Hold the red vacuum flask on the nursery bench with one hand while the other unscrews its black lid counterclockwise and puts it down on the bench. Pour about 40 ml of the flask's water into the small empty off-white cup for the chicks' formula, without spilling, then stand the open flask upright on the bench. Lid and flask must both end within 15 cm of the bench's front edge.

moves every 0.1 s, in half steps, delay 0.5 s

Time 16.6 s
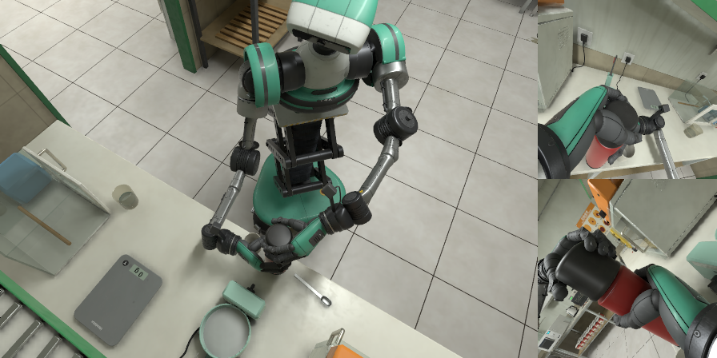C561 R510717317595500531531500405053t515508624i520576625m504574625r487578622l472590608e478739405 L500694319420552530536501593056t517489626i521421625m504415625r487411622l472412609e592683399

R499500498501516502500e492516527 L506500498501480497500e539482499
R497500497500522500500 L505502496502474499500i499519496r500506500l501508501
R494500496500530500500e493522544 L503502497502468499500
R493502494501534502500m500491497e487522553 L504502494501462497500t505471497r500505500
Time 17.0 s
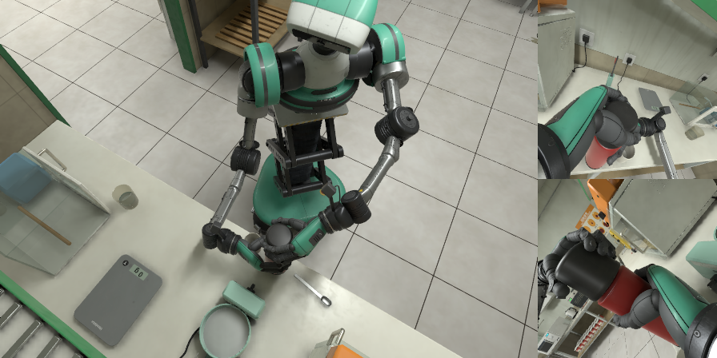C561 R510718317596500528528500404053t515508624i520576625m504574625r487578622l472590608e478740406 L500694319419552528533501594054t514489626i521422625m504417625r487412622l472413608e594683399

R490500496503536501500m500494498r500493499l500497501e482522555 L506502493501460497500
R490500496502538499500e485520556 L506504493501458497500t508471497m500512497l501509502
R491502493502540499500e485518556 L506504493501458497500e500422511
R493502494502540499500e486514554 L507504495502458499500e494454507
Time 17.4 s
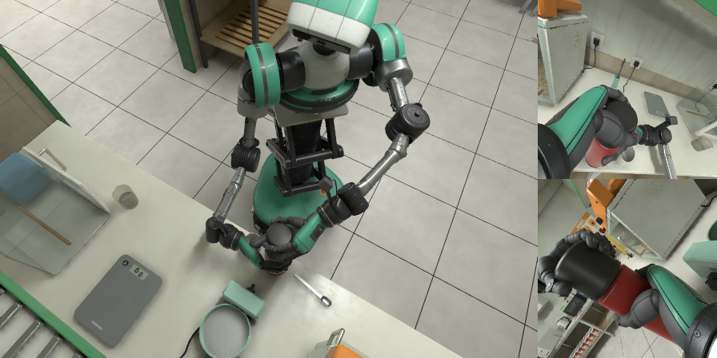C561 R512718317599500514514499401047t515510624i521574625m504569625r488574621l472591607e477743412 L500694319416552514517501599054t511489625i522423625m504417626r488411622l472412608e601679399

R493502494502536499500t501533496i500482497e495512545 L504504498502460499500e494490500
R492502492502534499500e497510540 L504502498502462499500l501506501e494516496
R492502492502534499500e493508535 L504502498503462501500e489528494
R493502494502532499500e494506533 L502504499503462501500e482528494
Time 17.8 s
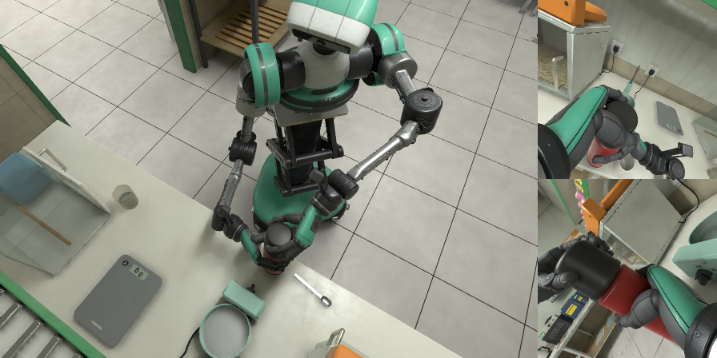C561 R511718315600500491491500400049t516508624i520574625m504569625r487574622l472591607e474747423 L500694318415552492491501600053t516488626i522422625m504417626r488412622l472414609e604665401

R493502494501530497500e503504529 L503504501504464500500t499472497i499520496r500505499l502505501e476526495
R493502494501530497500e522508526 L503504501504464500500
R492502492499532498500e542510522 L503504501503464501500
R492502492499532498500e556510520 L503504501502466499500t497472497r500505500
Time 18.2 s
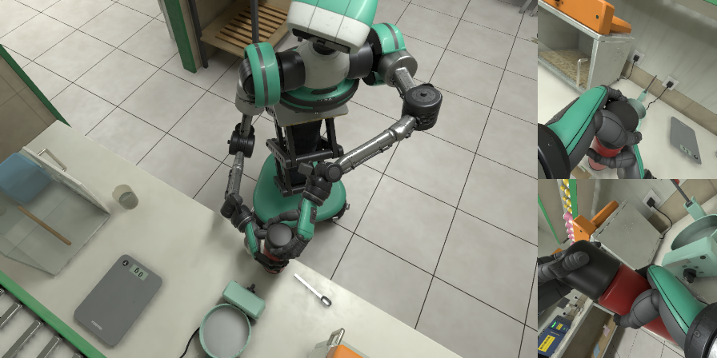C561 R511718314595501469469500405049t516508624i521574625m504569625r487574622l472591608e472749432 L500694317419552472468501595053t518488626i521422625m504417626r488412622l472414609e603667400

R493502494501530497500e569508519 L503504501503466501500
R491502495503530497500e576506516 L503504503503464501500
R491502495503530497500e579500512 L503504503503466501500
R493502494501528497500t502535496m501496498l499498501e576496511 L503504501503468501500
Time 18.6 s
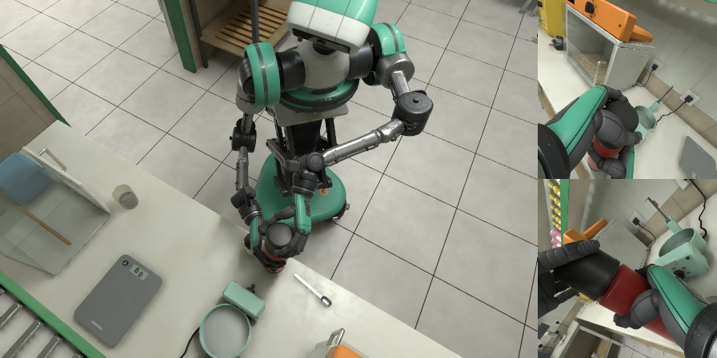C561 R510718313586501449449499414049t515508624i521574625m504569625r487574622l472591607e477751437 L501694316429552453445501584053t518488626i522423625m504418625r488413622l473414609e596670399

R495502493501520497500e557494507 L504504500500474500500t496472496r500505499l502504501
R495502493501514497500e536494502 L503504503500482500500
hold
Lt495472497r500506500
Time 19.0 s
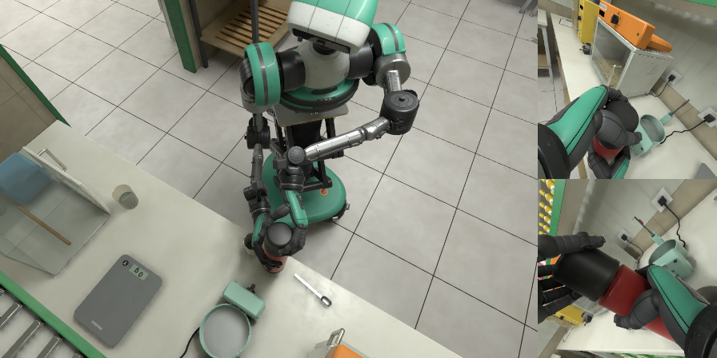C561 R509717312573501431431499427049t514507624i521573625m504569625r487573622l473591607e493752441 L501694315442552437427500568053t518489626i522423625m504418625r488413622l473414609e586669400

Rt504534497i499484497l499497501
hold
L500500500500500500500
Rt505535496m500496499
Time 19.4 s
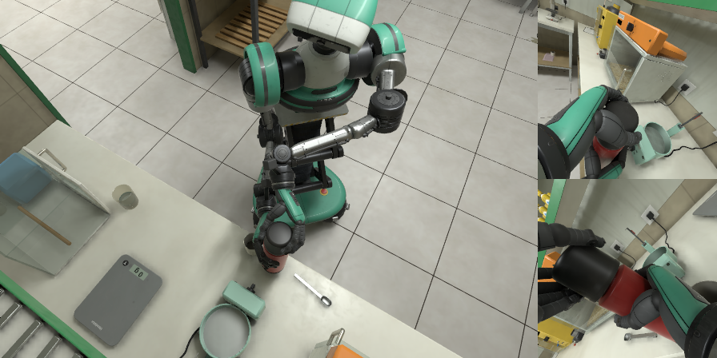C561 R508717312564500424424498436049t514508624i521573625m504569624r487574622l472593607e501751443 L502694315451552430418501558053t518488625i522423625m504418625r488413622l473414610e580669401

hold
hold
hold
L500500500500500500500
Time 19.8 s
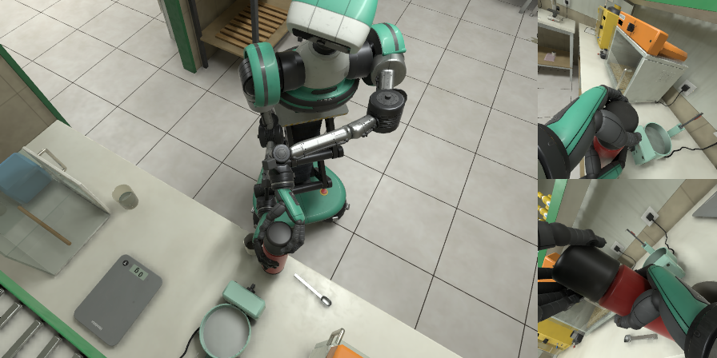C561 R508717312564500423423497436049t514508624i521574625m504570624r487574622l472593607e501751443 L501693314451552430418501558053t516489625i521423625m504418625r488413622l473414610e579669401

hold
Rt505534497i500483497
hold
L503500503t497478498i499514498m500509498r500504499l502502500
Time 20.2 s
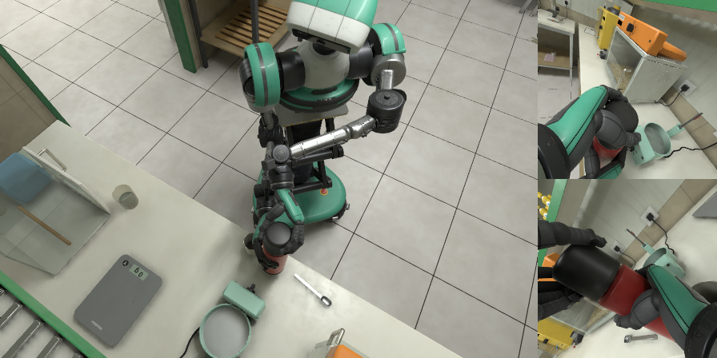C561 R508717311564500423423497436048t514508624i521574625m504570625r487574622l472593607e501751443 L501693314451552430418501558053t516489625i521423625m504418625r488413622l473414610e579669401

L506502504501500502500t499493500i500505500m500503500r500501500l501501500
L509504505503500501500t500501500i500499500m500499500r500499500l500499500
L508504503503500501500t500501500i500499500m500499500r500499500
L505502502501502502500t499500500i499499500m500498500r500498500l500498500
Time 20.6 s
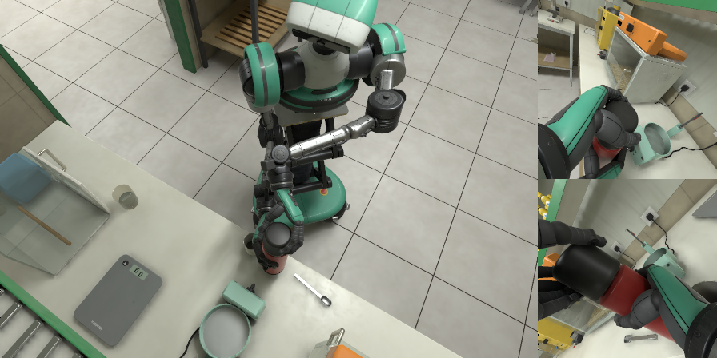C561 R508717311564500423423498436049t515508624i521574625m504570625r487574622l472593607e501751443 L501693314451552430418501558053t516489625i521423625m504418625r488413622l473414610e579669401

R499502498505494496500t506535496i499483497 L503502503500508500500t498500501i499499500m500498500r500498500l501500500
R499502498505484496500e435508490 L503502503500516500500t498504501i499493500m500493500r500494500l500496499
R503502501504472498500 L503502501500530500500t497513499i499483500m500484499r500489500l499490496
R503500503504464498500 L503502501500540500500t497519496i499476499m500481499r500487500l499488495
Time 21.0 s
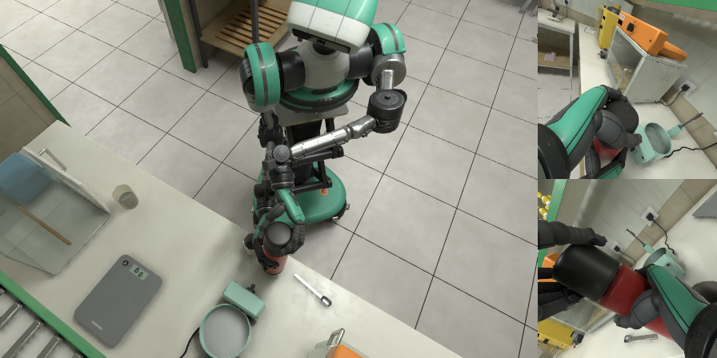C561 R508717312564500423423497436049t514508624i522574625m504570625r488574622l472593607e501751443 L502694314451552430418500558059t517493625i522421625m504416626r488412622l473413609e580669401

R503498503504458498500 L503498501500544500500t498518494i499484499m500488499
R506498504502456499500t502532496i499480496m500495498r501493498e326452467 L501496502500546500500t500509497i500494499l500493497
R505498507502460499500 L498498501500544500500t501500500l499494497
R506498508502462499500e350410459 L501500502500540500500t500495502
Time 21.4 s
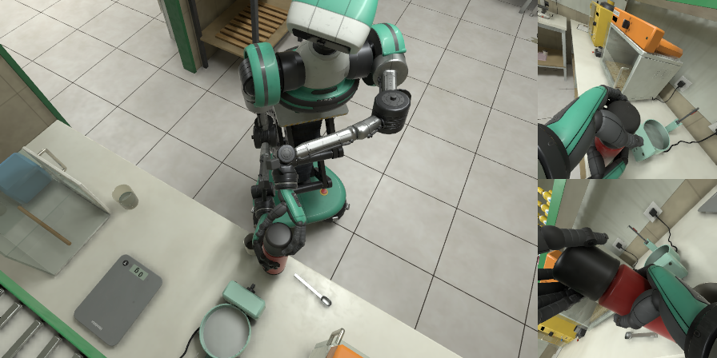C561 R509718312572500431431498428048t517509624i521575625m504570625r487574622l472592607e489752441 L501694315443552437426500568075t516500626i521412625m504408626r488405622l473408608e586669400

R508498508500466500500e373398456 L501498502501534502500t500494502
R502500504503476501500e410410462 L503498501499526503500
R496502500503484501500t500532497l502498501 L503498501498520501500
R496500502502484499500e508506494 L501500502500518500500
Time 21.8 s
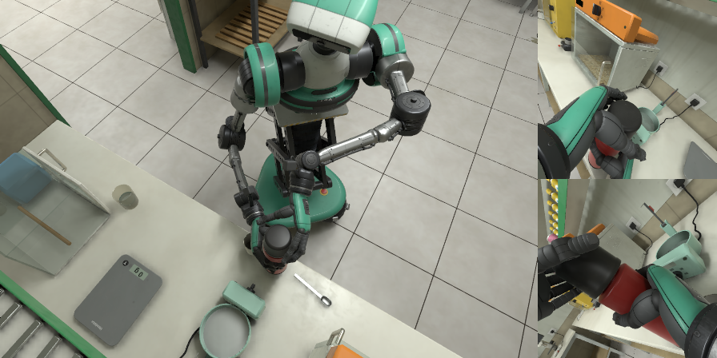C561 R510718313589500455455499411048t517510624i520575625m504570625r488574622l471591608e454743434 L501694316426553459452500588096t515515622i521397625m504396625r488396622l473399604e599669399

R499498503500482500500 L499498503500520500500
R501500502500474500500t499533496i500481497l501499500 L500500500502528499500
R502500504500468500500 L500500500502536499500
R502500506500466500500 L503498501500538500500
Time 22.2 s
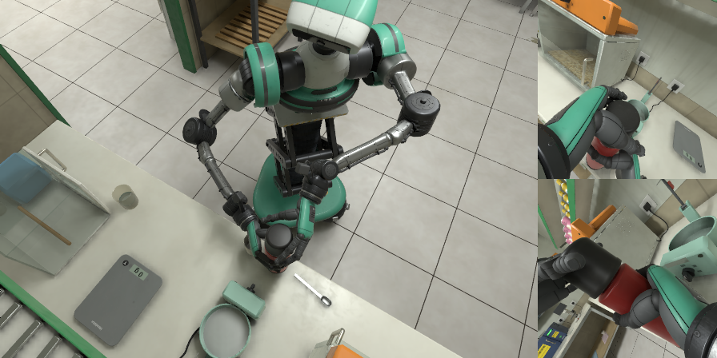C561 R511718314596500472472500404048t518510624i520575625m504570625r488574621l471591608e436727427 L501695317418552476471500596096t515510624i521397625m504396625r488396622l472397603e604670400

R502500504500466500500 L501498502498538501500
R502500504501464502500 L501498502498538501500
R502500506503462501500 L502500504499542498500e464540496
R500498504503466501500 L500500504499540498500e451518497
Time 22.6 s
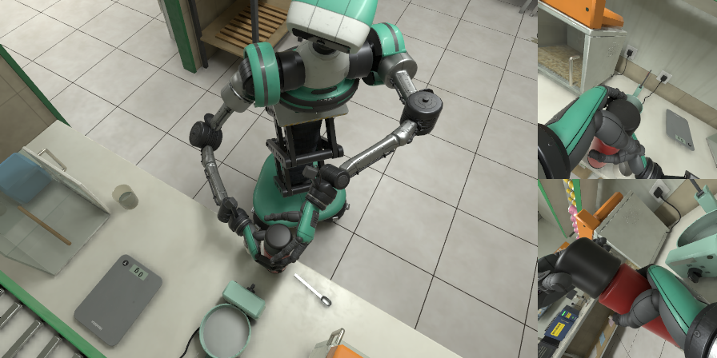C561 R511718315600500491491500400048t517509624i520575625m504570625r488574621l472593607e443733425 L500694318415552493492499600096t515510624i521397625m504396625r488396622l472397603e605670400

R500498504501474502500 L498500505498532501500
R500498504500482500500 L498498505498520501500
L500498504498508501500e487492499
Le499492498
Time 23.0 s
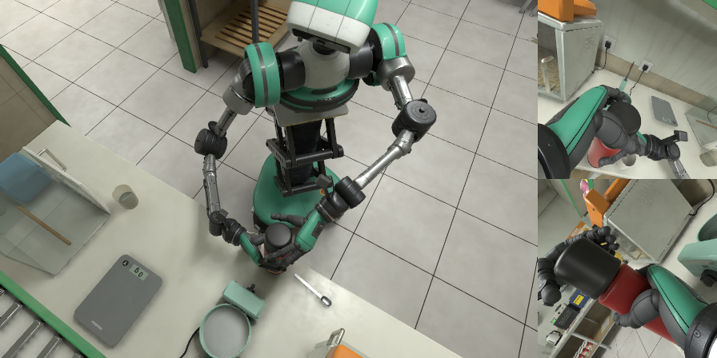C561 R511718317598500518518500402048t516510624i521576625m504570625r488575621l472593607e447732416 L501694318417553517520499598096t515510624i521397625m504396625r488396622l472397603e600679399

L503498501500500500500
hold
hold
Rt499532496r500494499l501497501
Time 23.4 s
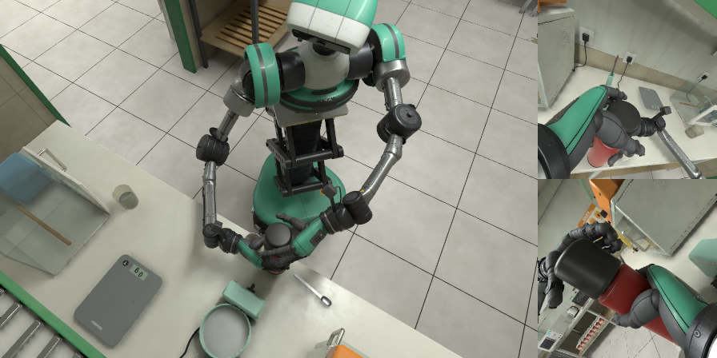C561 R511718318595499531531500405048t516510624i520576625m504570625r488574621l472593607e449730410 L501694319420552530536500593096t515510624i521397625m504396625r488396622l472397603e593680399

Lt500497501i500502501m500502501l500499499
Lt500492501i500508501m500506501r500504500l500502501
Li500507501
Lm500505500
